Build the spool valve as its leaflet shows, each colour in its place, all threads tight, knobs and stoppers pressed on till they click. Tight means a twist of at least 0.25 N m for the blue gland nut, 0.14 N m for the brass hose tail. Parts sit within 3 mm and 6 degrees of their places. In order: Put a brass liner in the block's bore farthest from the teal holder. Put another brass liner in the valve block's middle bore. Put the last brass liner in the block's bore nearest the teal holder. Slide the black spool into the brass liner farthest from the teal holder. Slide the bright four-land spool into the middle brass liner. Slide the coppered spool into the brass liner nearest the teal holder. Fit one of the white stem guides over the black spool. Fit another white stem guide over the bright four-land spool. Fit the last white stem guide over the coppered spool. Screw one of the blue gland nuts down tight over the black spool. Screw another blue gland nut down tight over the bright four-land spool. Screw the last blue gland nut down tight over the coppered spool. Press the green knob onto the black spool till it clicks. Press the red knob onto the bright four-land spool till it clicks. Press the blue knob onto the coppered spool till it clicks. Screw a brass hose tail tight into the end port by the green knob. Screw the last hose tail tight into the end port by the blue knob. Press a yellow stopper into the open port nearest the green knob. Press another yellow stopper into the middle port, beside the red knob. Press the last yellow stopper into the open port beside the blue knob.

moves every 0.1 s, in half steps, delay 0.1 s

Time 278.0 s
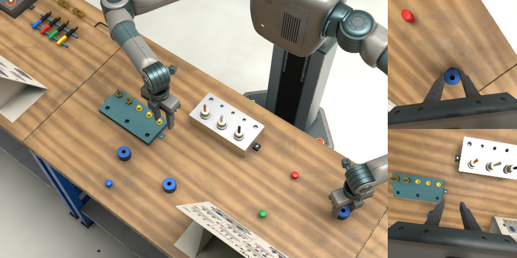C560 R458891479500600500578500438048e423830556 L606925407500600500594500533047e682836439

L468454527500484500500
L449444544500466500500
L428438559498440499500e461488469
L420438568500418500500
L414438572500404500500
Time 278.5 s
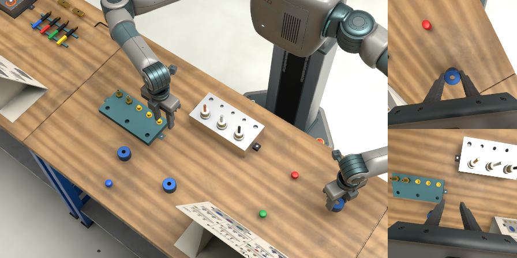C560 R458891479500600500578500438048e423830556 L598917412500600500587500549047e679835437

L414440572500396500500
L414442572500394500500
L414442572500394500500
L414442572500394500500
L414442572499394502500e404478456
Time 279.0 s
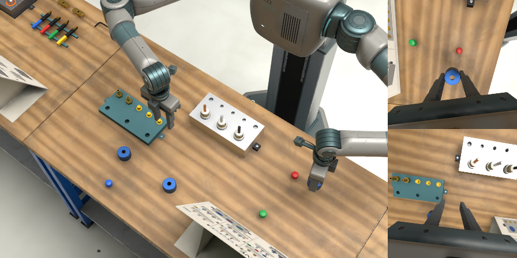C560 R458891478500600500578500438048e423830556 L580905427500600499532500595047e665833428

L412442572499392502500
L412444574499392502500
L411448576500392500500e386470463
L411450576500394500500e378464469
L411454576500394500500
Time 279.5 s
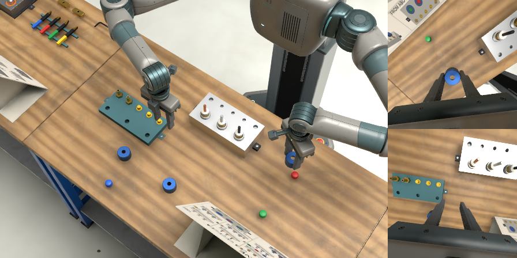C560 R458891479500600500578500438048e423830556 L562893442500600499455501589047e643828419

L409458577499392502500
L406466580499390502500
L404472582499390502500
L399480585501388502500e355468507
L397488584501390502500e355472515
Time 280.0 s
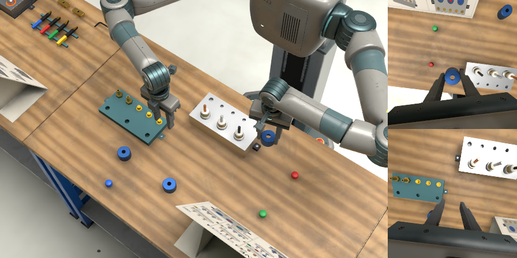C560 R458891479500600500578500438048e423830556 L543885459501600499405501531047e615821416

L404506580500406500500e364480520
L417522571500430500500
L443534549499458502500
L470538527
L491528512
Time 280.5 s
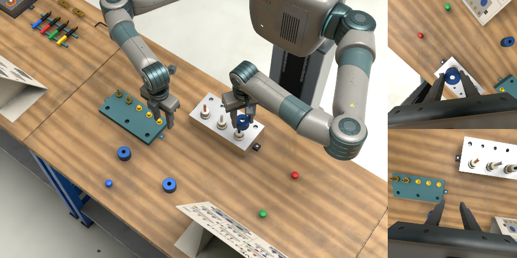C560 R458891479500600500578500438048e423830556 L523887474501600500405501470047e588817420

L501516504
hold
hold
hold
L504502501
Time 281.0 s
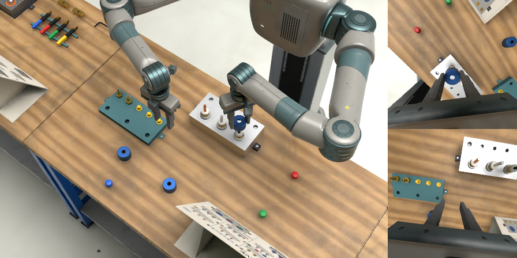C560 R458891479500600500578500438048e423830556 L522891475500600500406500467047e586820420

L506508500
L506526500
L504542501
L502560501
L501566502
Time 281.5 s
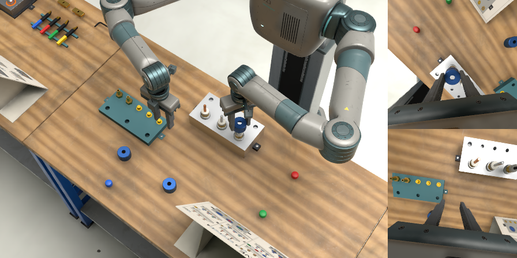C560 R458891479500600500578500438048e423830556 L523895475500600500406500467047e586823420

L502564501
L502552501
L501534502
L501516502
hold
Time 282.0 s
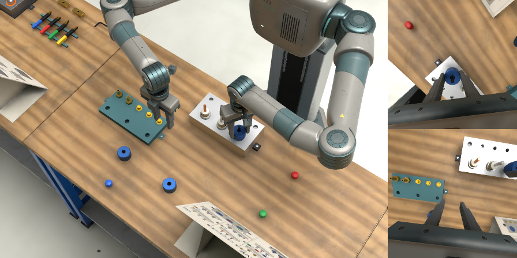C560 R458891479500600500578500438048e423830556 L523908475500600500406500467047e586831420

hold
L501498502
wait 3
L501500502500546500504
L501502502500592500500
L501502502500626500500
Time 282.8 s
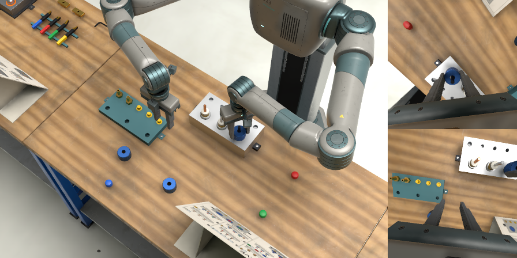C560 R458891479500600500578500438048e423830556 L523908475500600500404500472047e586832420

L501502502501636498500e498496499
L501502502501640498500
L501502502501642498500e498494499
L501502502501642498500
L501502502501642498500e501492498
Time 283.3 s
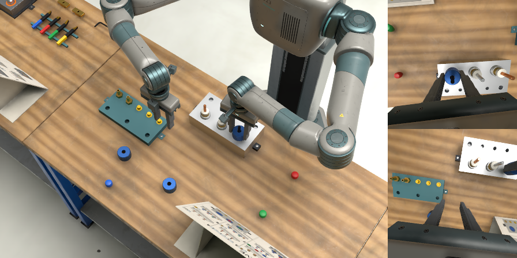C560 R458891479500600500578500438048e423830556 L522908475500600500423500564047e586831420

L503502503500640500500
L504502501500640500500
L504502501500642500500
Re502502494 L504502501501642498500e498494501
L504502501501642498500
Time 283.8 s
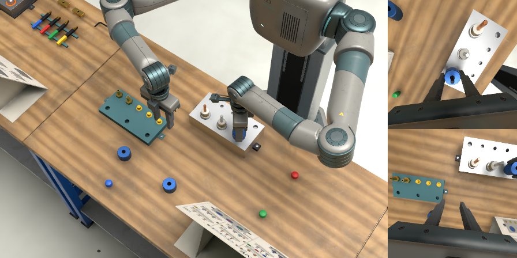C560 R458891479500600500578500438048e423830556 L522908475500600500515500599047e585829420

L504502501501640498500
L502502501500640500500e500494500
L502502501500642500500
L502502501501642498500
L502502501501642498500
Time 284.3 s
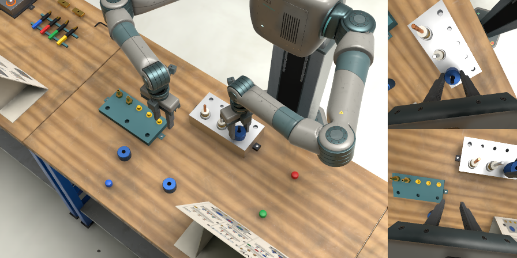C560 R458891479500600500578500438048e423830556 L522908476500600500593500537047e585827420

L502502501501640498500e501494498
L502502501501640498500
L502502501500642500500
L502502501500642500500
L502502501500642500500e500494500
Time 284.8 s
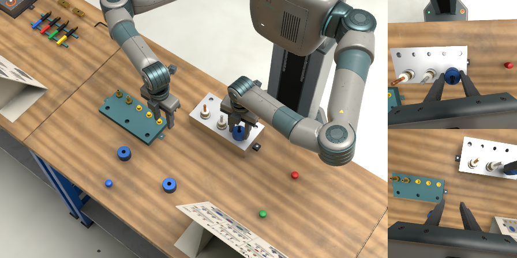C560 R458891479500600500578500438048e423829556 L523908475500600500579500439047e585826420

L500502500500640500500
L500502500500640500500
L500502500500640500500
L500502500500638500500
L500502500500574500500
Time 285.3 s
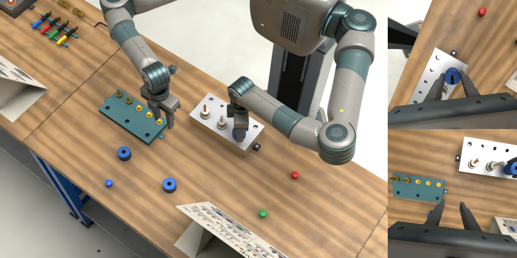C560 R458891479500600500578500438048e423829556 L523908475500600500488500401047e585825420

L499502502500484500515e498500501
L499502502500408500509
L499502502500368500500
L502498501500356500500
L504498501498354499500e498504501
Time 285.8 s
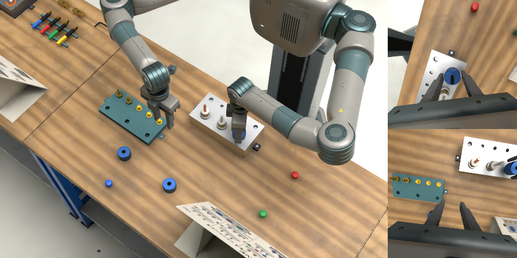C560 R458891479500600500578500438048e423830556 L522909475500600500496500400056e585825420

L504498501498356499500
L501498502498356499500
L499498502499354502500
L501500502499354502500e502508499
L502500501499354502500
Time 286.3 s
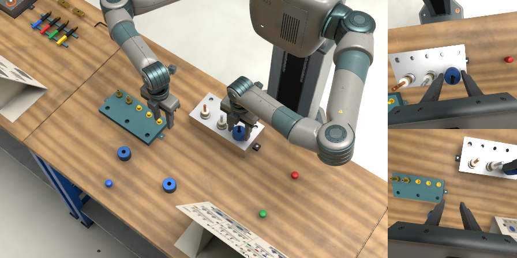C560 R458891479500600500578500438048e423830556 L522909475501600500586499449056e585827420

L502498501500356500500
L502498501500354500500
L502498501500354500500e502504499
Re501506496 L501498502500354500500
L501500502500356500500
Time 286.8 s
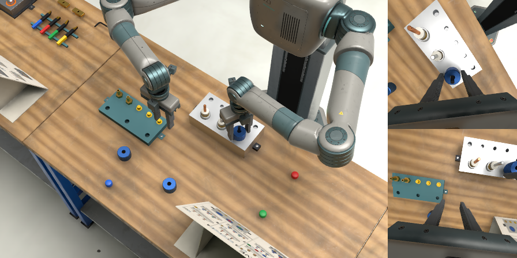C560 R458891479500600500578500438048e423830556 L523909475500600500586499551056e585828420

L501500502498356499500
L502498501498356501500e502508499
L502498501498354501500
L501498502499354502500
L501498502500354500500e501510498
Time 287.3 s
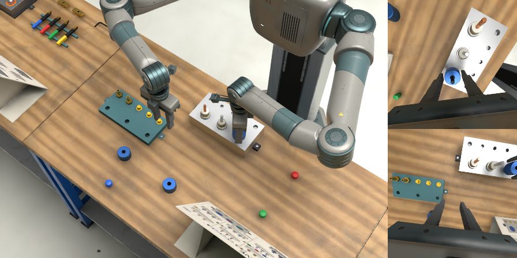C560 R458891479500600500578500438048e423830556 L523909475500600500498500600056e585830420

L502498501500354500500
L502498501498356499500
L502498501498356499500e498504499
L501500502498356499500
L501500502500354500500
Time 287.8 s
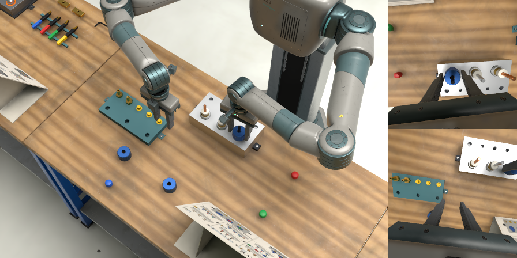C560 R458891479500600500578500438048e423830556 L523909475500600500411500546056e586832420

L501498502500354500500
L502498501500398500500
L502498501500486500500e502498499
L502500501500572500486
L501498502500622500500
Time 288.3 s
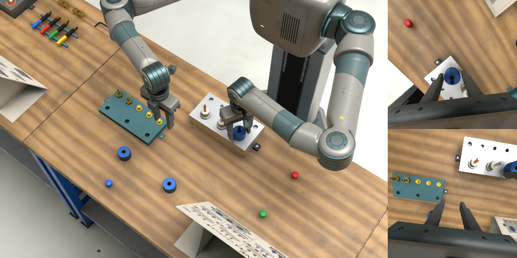C560 R458891479500600500578500438048e423831556 L523909475500600501406501467056e586833420

L501498502500640500500e498490499
L501498502500644500500
L501498502500646500500
L503498503500646500494
L503498503502646501500e499494502
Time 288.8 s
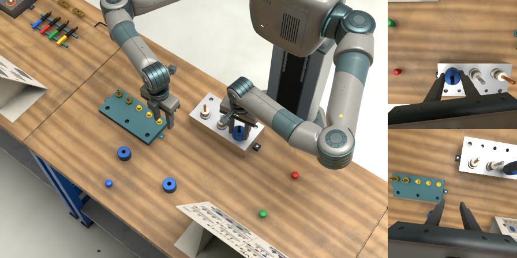C560 R458891479500600500578500438048e423831556 L522909475501600500419501559047e585831420

L503498503502646501500
L503498503502646501500e500492500
L504498501502646501500
L504498501500646500500
L504498501500644500500
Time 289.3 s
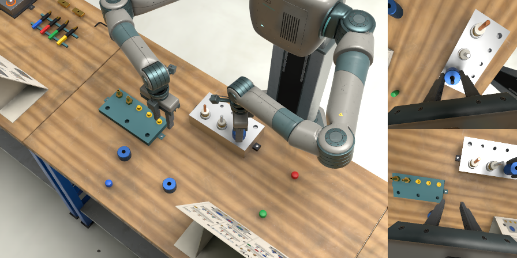C560 R458891479500600500578500438048e423830556 L522909475500600500513500599047e585830420

L504498501501644498500e498490501
L504498501501646498500
L502498501501646498500
L502498501501646498500e501490498
L502498501501646498500
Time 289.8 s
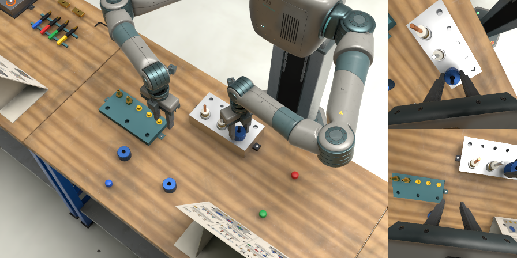C560 R458891479500600500578500438048e423831556 L522909475500600500593500536047e585828420

L502498501501646498500
L502498501501644498500
L502498501501644498500e498494501
L502498501501644498500
L502498501500646500500
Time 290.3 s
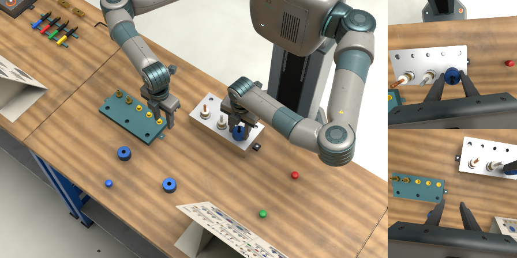C560 R458891479500600500578500438048e423830556 L523909475500600500577500436046e585827420

L500498500500646500500e495492503
L500498500500646500500
L500498500500646500500
L500498500500634500500
L499498502500594500500e501496498
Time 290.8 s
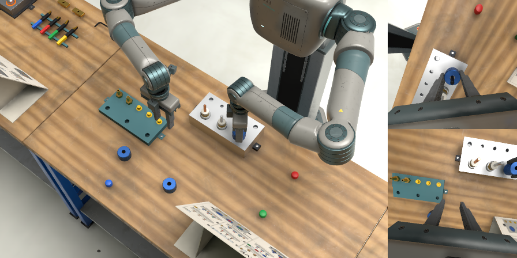C560 R458891479500600500578500438048e423831556 L523909475501600500481500402046e585825420

hold
hold
hold
hold
L499498502500492500514
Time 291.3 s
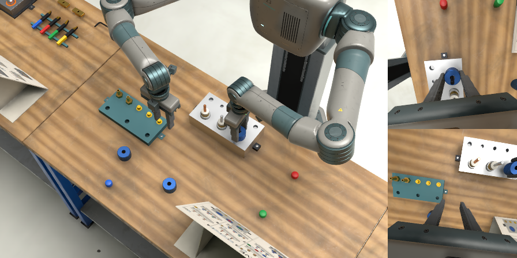C560 R458891479500600500578500438048e423830556 L523909475501600500443500418046e584825420

L499498502500452500510
L499498502499406502500
L503498503499374502500e504504499
L504498501499360502500
L504498501500356500500
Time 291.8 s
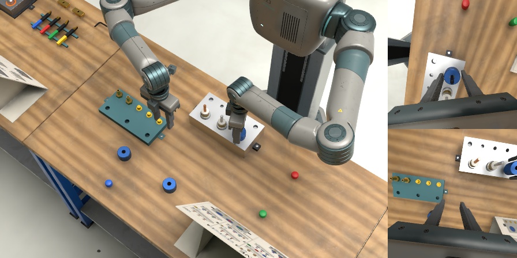C560 R458891479500600500578500438048e423830556 L522909475500600500482500402056e584825420

L502498501500354500500
L501500502500354500500e500508500
L501500502500354500500
L501498502500356500500
L502498501500356500500
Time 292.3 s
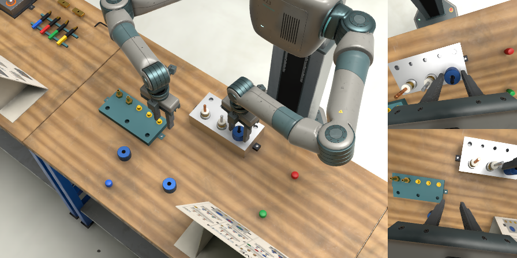C560 R458891479500600500578500438048e423831556 L523909475500600500577500437056e585826420

L502498501500356500500e502506499
L502500501498354501500
L501498502498354501500
L501500502500354500500
L501498502500356500500e505508497
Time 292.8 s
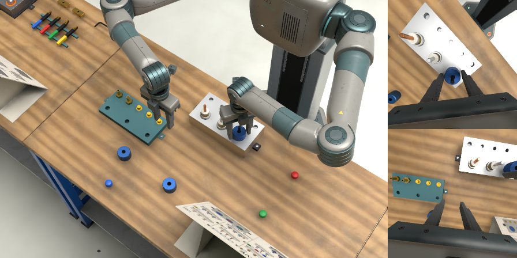C560 R458891479500600500578500438048e423830556 L523909475500600500593500537056e585828420

L502498501500356500500
L502498501498354499500
L501498502498354501500e500510500
L501498502498354501500
L501498502499356502500e502508499
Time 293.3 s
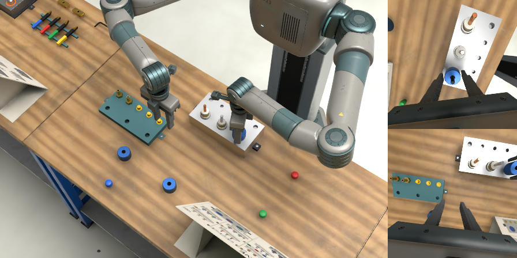C560 R458891479500600500578500438048e423831556 L523909475501600500512500599056e585830420

L502498501500356500500
L502498501500354500500
L501500502500354500500e500508500
L501500502498354499500
L502498501498356499500
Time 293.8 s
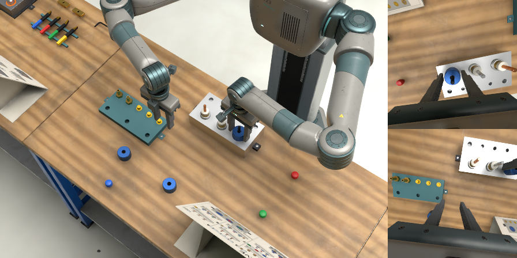C560 R458891479500600500578500438048e423830556 L523909475500600501419500558056e586832420

L502498501498356499500
L502498501500358500500e499510502
L501498502499422502500
L501498502500514500486
L501498502500592500500
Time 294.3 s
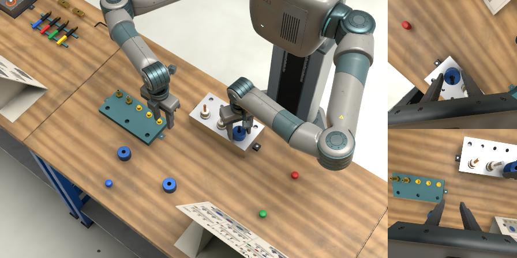C560 R458891479500600500578500438048e423831556 L523909475500600500406500465056e586833420

L501498502500630500500e498490499
L501498502500642500500
L501498502500646500494
L501498502500646500500
L502498501500646500500e500492500
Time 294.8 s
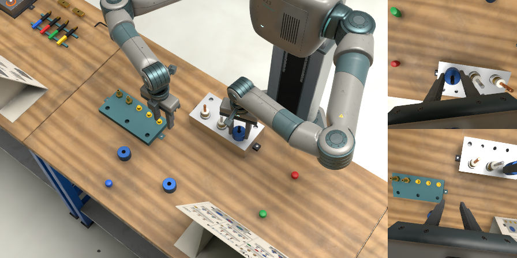C560 R458891479500600500578500438048e423831556 L523909475500600500411500546047e585832420

L502498501500646500500
L502498501500646500500
L502498501501646498500e501494498
L502498501501646498500
Re499500496 L502498501501644498500e498490501
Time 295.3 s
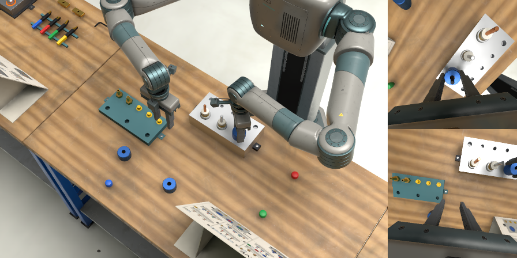C560 R458891479500600500578500438048e423830556 L522909475500600500498500600047e585830420

L502498501502644501500
L502498501502646501500e499490502
L502498501502646499500
L502498501501646498500
L502498501501644498500
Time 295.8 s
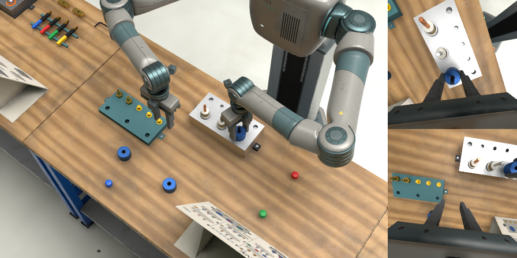C560 R458891479500600500578500438048e423830556 L523909475500600500587500550047e585828420

L502498501501646498500e495492503
L502498501501646498500
L502498501501646498500
L502498501501644498500e496490501
L502498501500644500500
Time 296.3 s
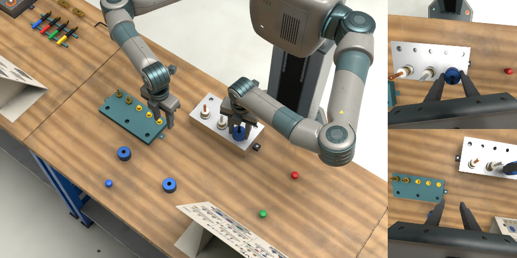C560 R458891479500600500578500438048e423831556 L523909475500600500585500448047e585827420

L502498501498646499500
L502498501498646499500
L502498501500646500500
L502498501500646500500e498492501
L502498501500602500500
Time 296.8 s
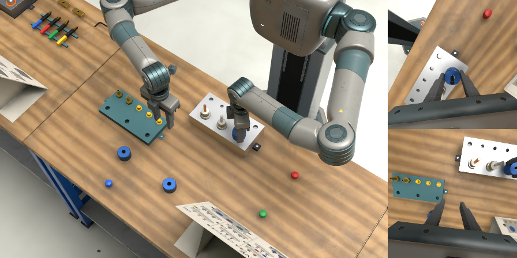C560 R458891479500600500578500438048e423830556 L523909475500600500496500400047e585826420

L502498501500514500500
L502498501500428500514
L502498501500378500509e499506502
L502498501498360499500
L501498502498356499500
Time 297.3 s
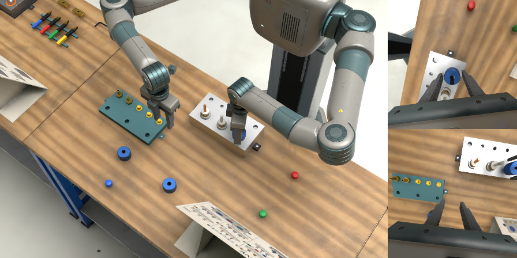C560 R458891479500600500578500438048e423830556 L523909475500600500490500400056e585825420

L501498502500354500500
L501498502499354502500
L502500501499354502500e505508497
L502500501500354500500
L501500502500354500500
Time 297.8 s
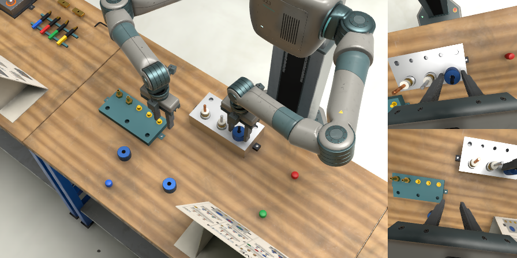C560 R458891479500600500578500438048e423830556 L523909475500600500582500443056e585827420

L501500502500356500500e502508499
L501498502498356499500
L501498502498356499500
L501498502500354500500
L501498502499354502500e502510499
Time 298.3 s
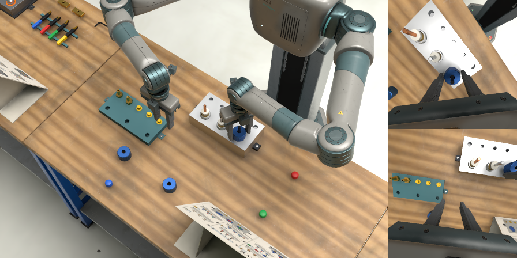C560 R458891479500600500578500438048e423830556 L523909475501600500589499545056e585828420

L502498501499354502500
L502498501498356501500e501506498
L502500501498356499500
L501498502500354500500e501508498
L501498502500354500500
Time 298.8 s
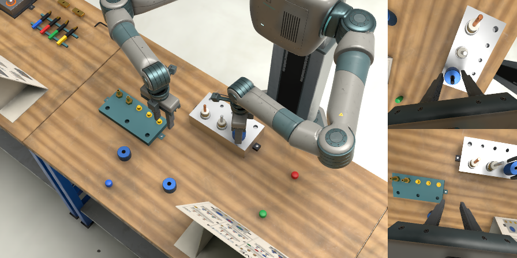C560 R458891479500600500578500438048e423830556 L523909475500600500504500600056e585830420

L501498502499354502500
L502498501498356499500e498506499
L502498501498356499500
L502498501498354499500
L501498502500354500500
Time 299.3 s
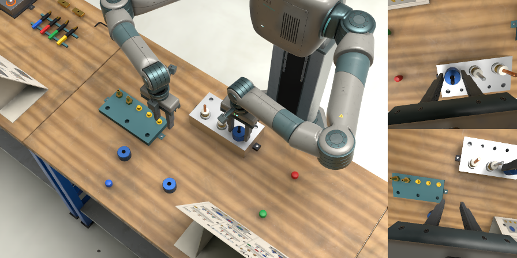C560 R458891479500600500578500438048e423830556 L523909475500600500414500552056e585832420

L501500502500354500500e502510499
L502500501499366502500
L502498501498408499500
L501496502500452500500
L501498502
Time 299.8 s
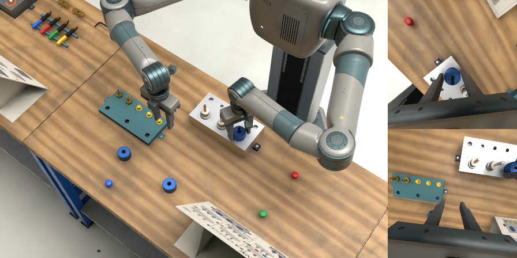C560 R458891479500600500578500438048e423831556 L523909475500600500410500457056e586834420

L501500502500496500500
hold
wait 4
L504498501
hold
hold
